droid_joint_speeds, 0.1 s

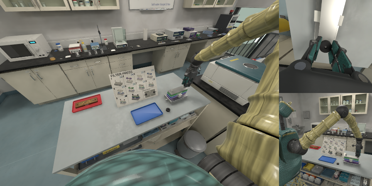R joints 146 36 -12 96 -31 -43 78, 685 -602 149, 1 1 -100, 100 5 1, 32. Torso joints 684. Base. Head -14 44. Camera 130 -20 686, 70 -17 -70, -24 -97 0

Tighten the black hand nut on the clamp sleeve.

[-0.09, -0.33, -0.29, 0.03, 0.69, 0.17, 1.56, 0.79, -0.001, 0.000, 0.000, 0.00, 0.00, 0.00]
